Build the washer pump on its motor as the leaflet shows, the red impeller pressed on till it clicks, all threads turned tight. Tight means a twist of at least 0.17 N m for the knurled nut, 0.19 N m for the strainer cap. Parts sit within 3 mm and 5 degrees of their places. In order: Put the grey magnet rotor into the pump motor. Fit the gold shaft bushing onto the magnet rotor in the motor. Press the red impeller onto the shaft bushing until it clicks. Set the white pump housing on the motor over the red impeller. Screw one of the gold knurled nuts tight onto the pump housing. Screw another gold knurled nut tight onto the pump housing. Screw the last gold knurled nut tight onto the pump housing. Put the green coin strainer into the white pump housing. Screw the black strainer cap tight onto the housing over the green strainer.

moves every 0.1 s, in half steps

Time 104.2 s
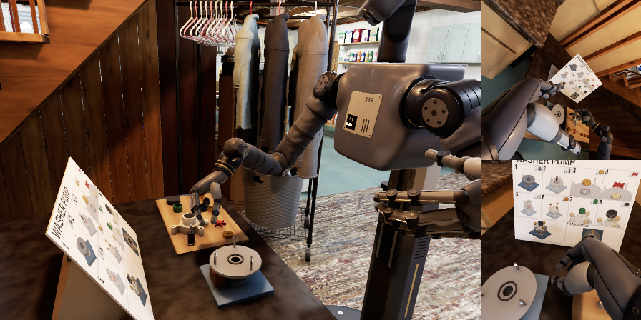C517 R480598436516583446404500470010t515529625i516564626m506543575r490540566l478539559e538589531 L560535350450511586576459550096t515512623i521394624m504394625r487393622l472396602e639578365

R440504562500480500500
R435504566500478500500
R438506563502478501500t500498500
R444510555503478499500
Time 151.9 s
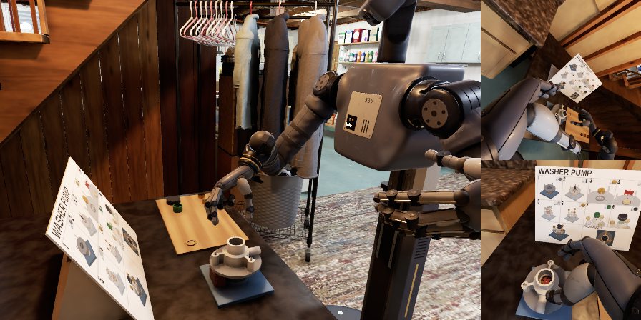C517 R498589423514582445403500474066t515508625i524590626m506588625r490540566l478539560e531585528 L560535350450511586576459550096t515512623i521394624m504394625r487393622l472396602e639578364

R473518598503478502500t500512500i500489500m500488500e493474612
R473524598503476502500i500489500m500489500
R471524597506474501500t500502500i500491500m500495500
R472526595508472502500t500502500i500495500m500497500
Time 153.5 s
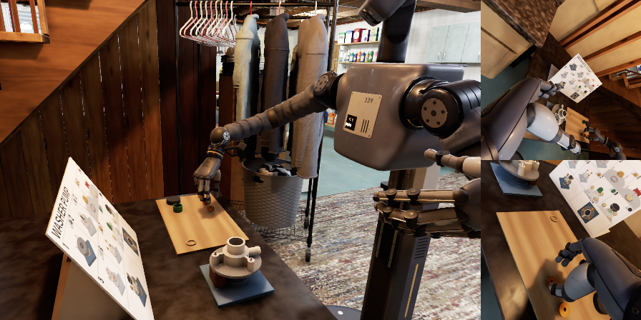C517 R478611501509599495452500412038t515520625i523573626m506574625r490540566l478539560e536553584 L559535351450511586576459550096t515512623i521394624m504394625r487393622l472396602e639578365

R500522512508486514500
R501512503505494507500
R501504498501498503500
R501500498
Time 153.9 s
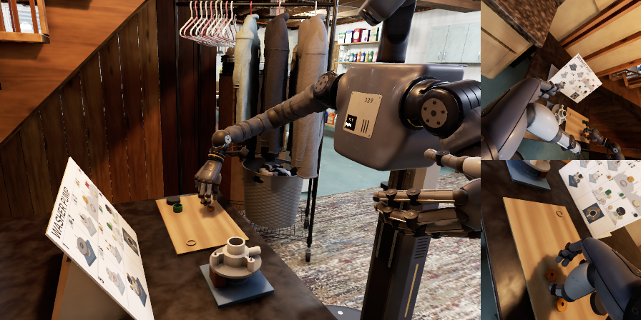C517 R477615503500600500460500408038t515520625i523573626m506574625r490540566l478539560e537553584 L559535351450511586576459550096t515512623i521394624m504394625r487393622l472396602e639578365

hold
R500502500
R500512500
R500520500
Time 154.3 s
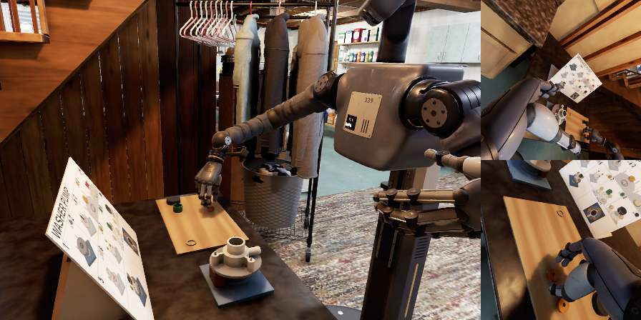C517 R478616503500600500460500408038t515520625i523573626m506574625r490540566l478539560e537554584 L559535351450511586576459550096t515512623i521394624m504394625r487393622l472396602e639578364

R499524502
R499526502
R500522500
R500514500
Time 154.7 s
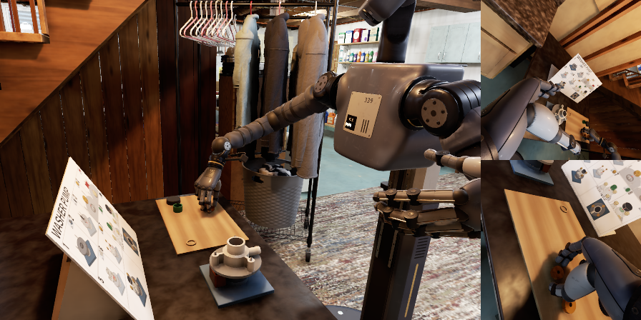C517 R477621503500600500460500408038t515520625i523573626m506574625r490540566l478539560e538556583 L559535351450511586576459550096t515512623i521394624m504394625r487393622l472396602e639578364

hold
hold
Rt500503500i500497500m500498500
Rt500506500i500494500m500495500
R500500500i500494500m500495500
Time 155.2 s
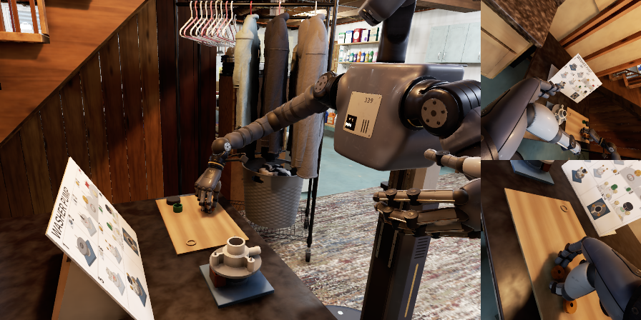C517 R477622503500600500460500408030t515524625i523569626m506570625r490540566l478539560e538556583 L559535351450511586576459550096t515512623i521394624m504394625r487393622l472396602e639578364

Rt500506500i500494500m500495500
Rt500505500i500494500m500495500
Rt500505500i500494500m500495500
Rt500505500i500493500m500495500
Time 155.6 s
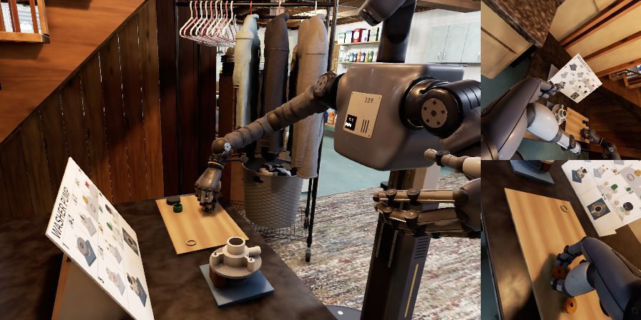C517 R477622503500600500460500408020t515529625i524564626m506565625r490540566l478539560e538556583 L559535351450511586576459550096t515512623i521394624m504394625r487393622l472396602e639578364

Rt500500499i500498500m500495500
Rt500504499i500496499m500499499
Rt501511497i499495498m500497498r500500499l501500499
Rt502517495i499493497m500496497r500500497l501500497
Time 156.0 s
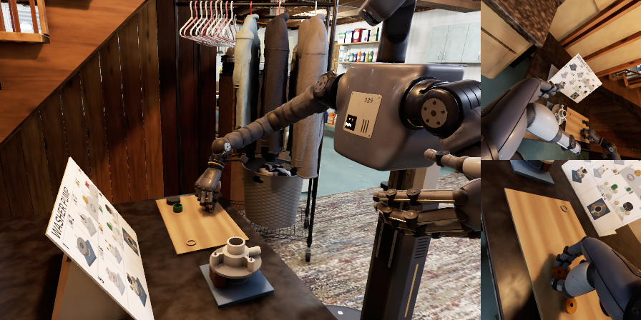C517 R477622503500600500460500408017t515530625i524561626m507563625r490540565l479539559e538556583 L559535351450511586576459550096t515512623i521394624m504394625r487393622l472396602e639578365

Rt502517495i499492497m499494497
Rr500500497l501500497
R500486500m499493498r500500497l501500497
R501466498m500493498
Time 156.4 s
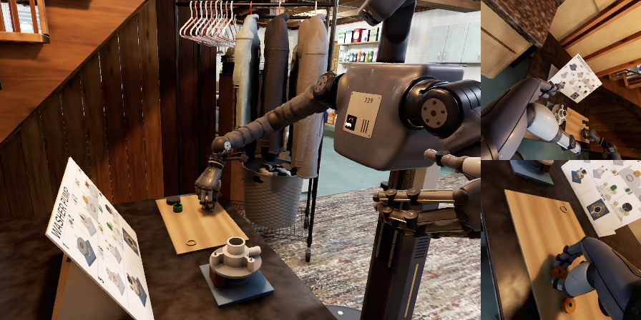C517 R477620503500600500460500408016t515531624i525561626m506563625r490540561l479539555e538556583 L559535351450511586576459550096t515512623i521394624m504394625r487393622l472396602e639578364

R502446485500494500500r500500497l500500498
R504432465500488500500
R508434440500482500500r500501497l500500498
R510444416500476500500
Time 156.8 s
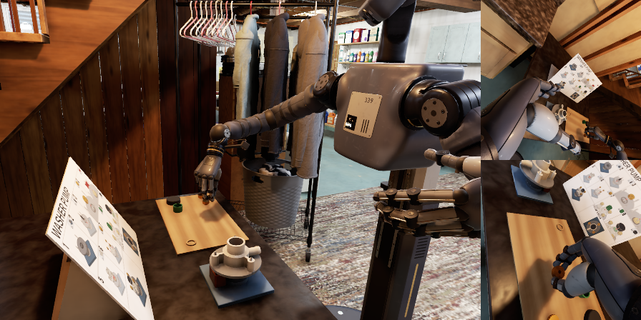C517 R479606494500600500470500405016t515531624i525561626m506563625r490540558l479539553e534555581 L560535351450511586576459550096t515512623i521394624m504394625r487393622l472396602e639578364

R510456404500472500500
R513466399500470500500i498492497r500501499l500501499
R514472397501468498500
R511474398500466500500
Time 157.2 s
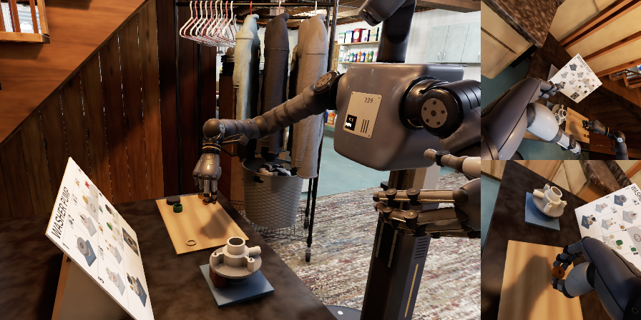C517 R481599471500600500493500400016t515531624i524561625m506563625r490541557l478540552e522560565 L559535351450511586576459550096t515512623i521394624m504394625r487393622l472396602e639578364

R512474396498466499500t503515496i498492498r499501499l500501499
R514474397500464500500
R514474397500462500500
R512474396500462500500
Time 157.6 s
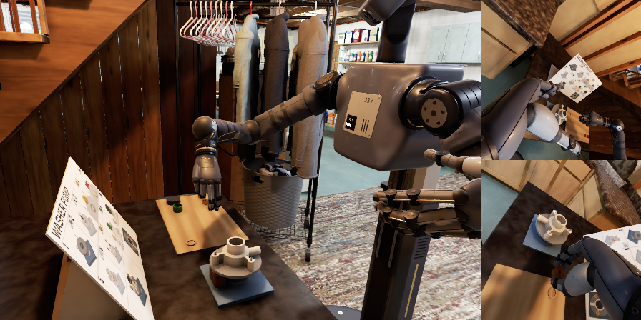C517 R484593448501600501521500402016t516531624i524562626m506563625r490542556l478541551e512561543 L559535351450511586576459550096t515512623i521394624m504394625r487393622l472396602e639578365

R512474396499464502500
R513474399497464501500e473472392
R513478399498464499500
R512480396500464500500
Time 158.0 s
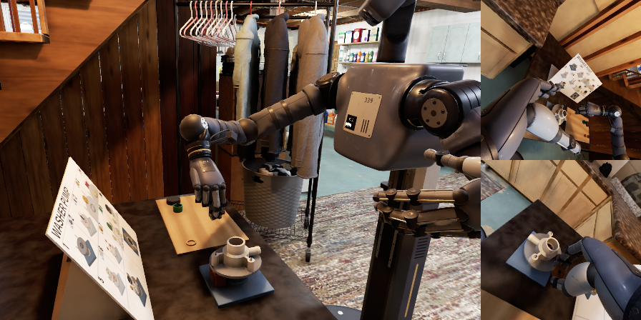C517 R486588425501600500548500412016t516531624i524562626m506563625r490542556l478541551e506555518 L559535351450511586576459550096t515512623i521394624m504394625r487393622l472396602e639578365

R513494403499466502500
R511510414499470502500
R509530438500472500500e517472412
R505542464500474500500e517476436
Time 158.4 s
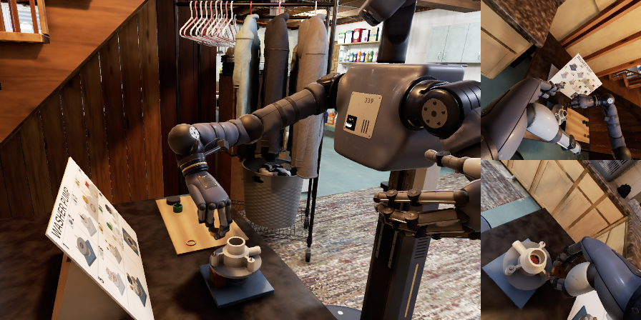C517 R489591410501600501565500424016t516531624i524562626m506563625r490542556l478541551e508548494 L560535350450511586576459550096t515512623i521394624m504394625r487393622l472396602e639578364

R499542486499478502500e514484457
R499534497499480502500e510488471
R499520502499488502500t501515496r500501500l500501500e505494484
hold
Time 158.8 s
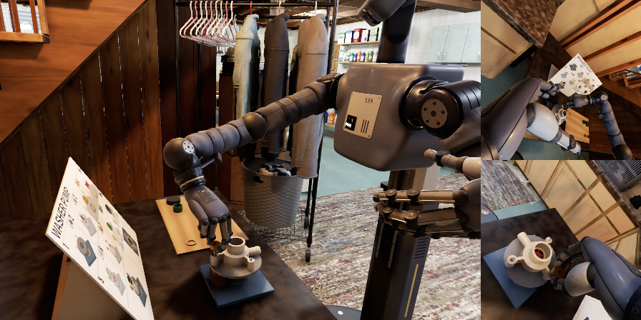C517 R489598408500600500575500434016t516531624i524562626m506563625r490542556l478541551e510546486 L559535351450511586576459550096t515512623i521394624m504394625r487393622l472396602e639578364

hold
hold
R500502500
R500504500
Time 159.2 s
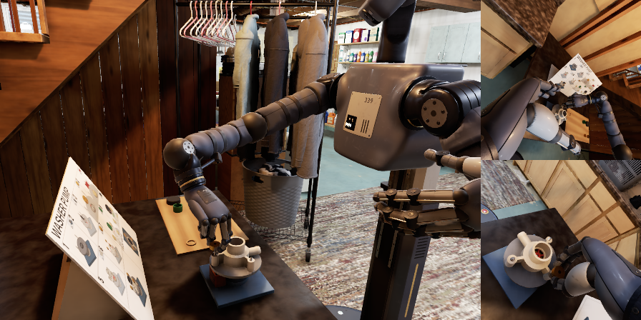C517 R489599408500600500575500434016t515531625i524561626m506563625r490543556l478542551e510546486 L559535351450511586576459550096t515512623i521394624m504394625r487393622l472396602e639578364

R502506501e496496500
R502508501e496494502
R499508502e498498496
R500508500e498496496
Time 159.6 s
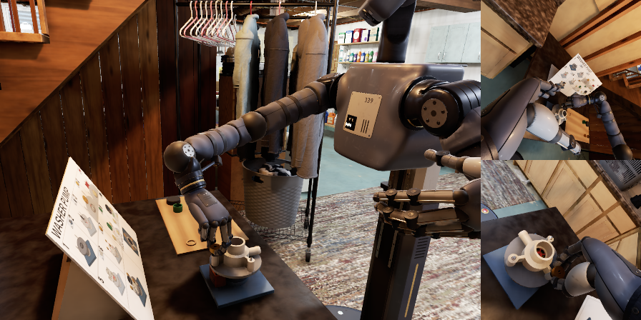C517 R489601408500600500575500434016t515531625i524561626m506563625r490543556l478542551e510545486 L559535351450511586576459550096t515512623i521394624m504394625r487393622l472396602e639578365

R501506498e498494496
R500506500e498496499
R500506500e499500497
R500506500e499500497
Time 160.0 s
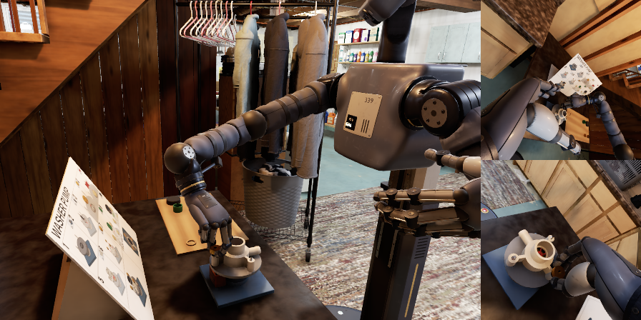C517 R489601408500600500575500434016t515531625i524561626m506563625r490543556l478542551e510544486 L560535351450511586576459550096t515512623i521394624m504394625r487393622l472396602e639578364

hold
hold
R500506500500522500500e484504532
R499506502500544500500
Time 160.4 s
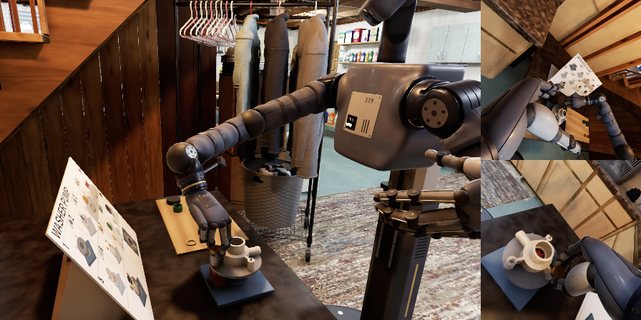C517 R489601408499600500567501426016t515530625i524561626m506563625r490543556l478542551e508544489 L560535351450511586576459550096t515512623i521394624m504394625r487393622l472396602e639578365

R501506503500554500500
R499506502500556500500e481510561
R499506502498554499500
R501506503498550499500
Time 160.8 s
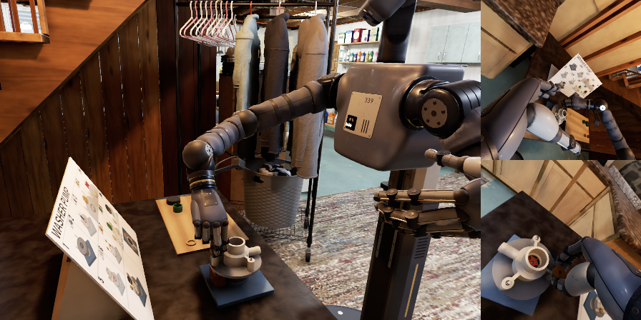C517 R489601408500600500538500407016t514531625i524561626m506563625r490543556l478542551e504546502 L560535351450511586576459550096t515512623i521394624m504394625r487393622l472396602e639578364

R502506501501532498500
R500506500
R499506502500502500500
hold
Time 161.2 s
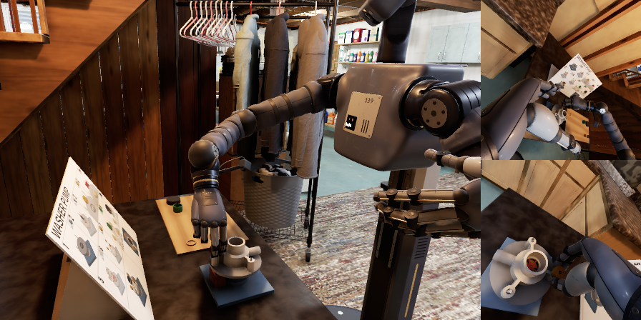C517 R489601408500600500524500403016t514531625i524561626m506563625r490543556l478542551e503546506 L560535351450511586576459550096t515512623i521394624m504394625r487393622l472396602e639578364

hold
Rt503512497i499494498m500495498
R500506500t501504499i500498499m500498499
R511506504t500499500i500501500m500501500
R523506509t500498500i500502500m500502500
R517504519t500497500i500504500m500503500e494496522
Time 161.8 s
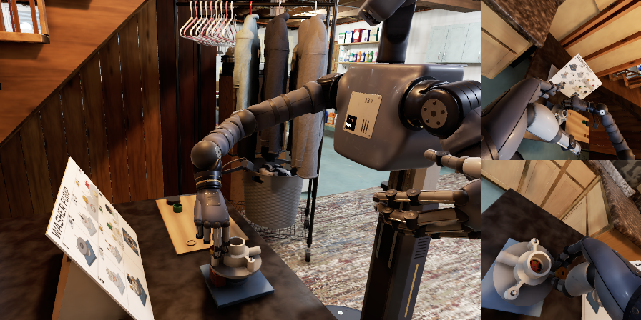C517 R491602408500600500524500403019t514530625i524561625m506566626r490543556l478542551e503546507 L559535350450511586576459550096t515512623i521394624m504394625r487393622l472396602e639578364

R501500526t500495500i500505500m500503500
R482498515t501494500i500508500m500505499r500498503l501498503
R469502501t501496500i500506500r500498506l500499503
R460502497i500503500r500500505l500499504
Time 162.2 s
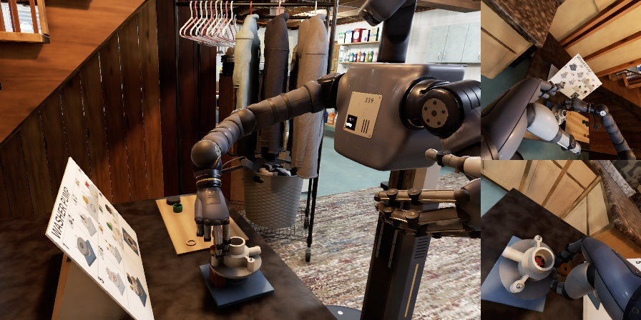C517 R489602411500600500524500403034t514524625i524570625m507576626r490541559l478541553e502546509 L560535351450511586576459550096t515512623i521394624m504394625r487393622l472396602e639578364

R462500494t501500500m499495499r500500503
R478500473m499496499r500500502l501498504
R500500453i498493499m500497500r500500502
R516498468r500500502l501499503
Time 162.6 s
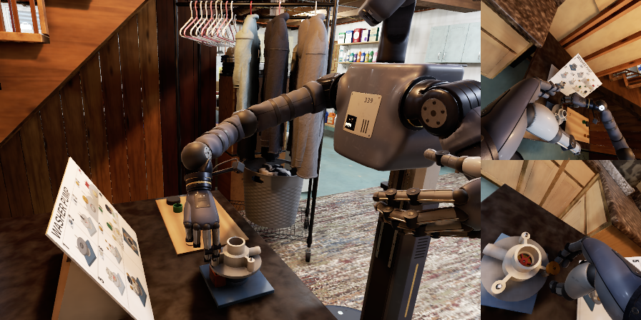C517 R485602406500600500524500403033t515523625i524571626m506571625r490541563l478539557e504545501 L559535351450511586576459550096t515512623i521394624m504394625r487393622l472396602e639578364

R524498495i500499500r500500502
R528498507i500501500
R533500503r500499501
R534500494t505504499r500499501
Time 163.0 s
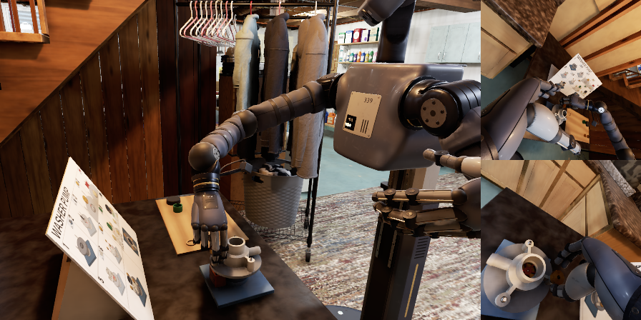C517 R490602405500600500524500403036t511519625i524570625m506570625r490541565l479539559e504546503 L559535351450512586576459550096t515512623i521394624m504394625r487393622l472396602e638578364

R527500493t506506499e497494501
R508500521t505509499
R485498554t503508499
R472500544t500502500
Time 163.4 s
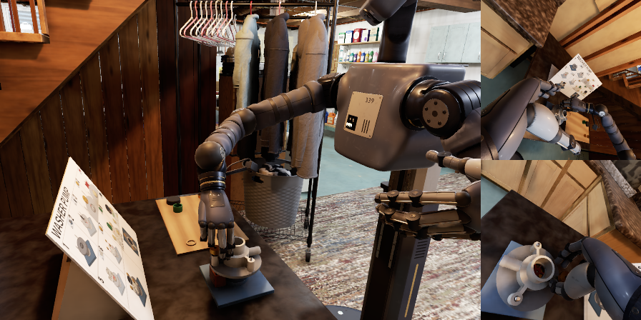C517 R492602409500600500524500403029t517526624i523570625m506570625r490540566l479539559e502545509 L560535350450511586576459550096t515512623i521394624m504394625r487393622l472396602e639578365

R468500511t498498500
R463502497
R463502492m499492498
R477502472m499493499
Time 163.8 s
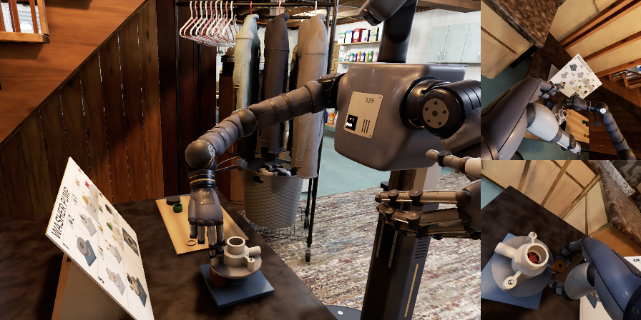C517 R486602409500600500525500403034t516524624i525575626m506571625r490540566l479539559e503546507 L560535350449511586576459550096t515512623i521394624m504394625r487393622l472396602e639578365

R499500455i499494499m500498500
R518498469
R526498495i500499500m500502500
R527500505i500501500
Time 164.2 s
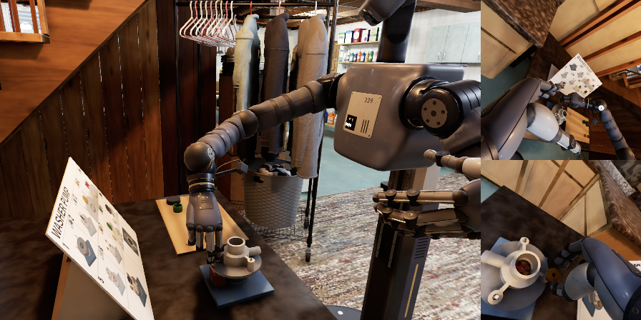C517 R488602404500600500524500403032t512522624i524569625m506569625r490540566l479539559e504546502 L559535350450511586576458550096t515512623i521394624m504394625r487393622l472396602e638578365

R532500500e495496509
R534500494t505504500
R529500494t506507500
R507500523t505509500
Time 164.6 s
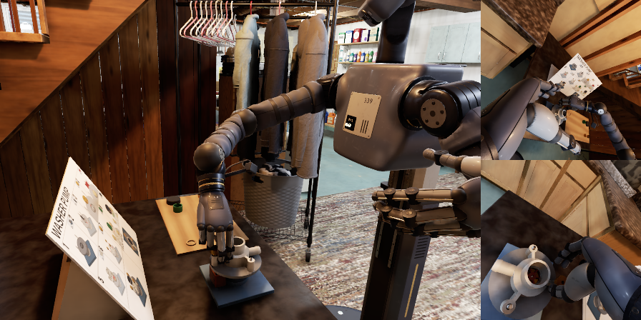C517 R493602404500600500524500403036t515519625i524570625m506570625r490540566l479539559e503545503 L559535351450511586576459550096t515512623i521394624m504394625r487393622l472396602e638578364

R485500554t502508499
R472500544t499501500
R468500511t498498500
R463502497m500494499
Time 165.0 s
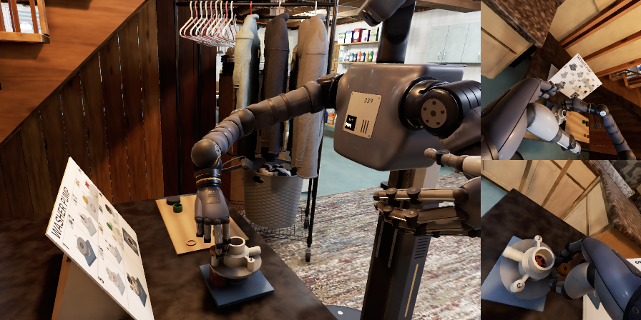C517 R489602411500600499525499403033t516525624i524570625m507577626r490540566l479539559e502546509 L560534351450512586576459550096t515512623i521394624m504394625r487393622l472396602e639578364

R463502492m499491499
R477502472i499496500m500493499
R500500453i499494500m500498500
R519500467m500501500
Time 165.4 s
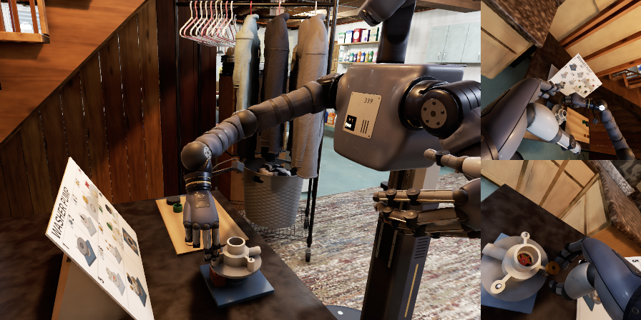C517 R485602406500600500524500403030t515524624i524571625m506568625r490540566l479539559e504546501 L559535351450511586576459550096t515512623i521394624m504394625r487393622l472396602e639578364

R526500495m500502500e497494505
R529500506i500501500
R531500502t504502500
Rt506504500
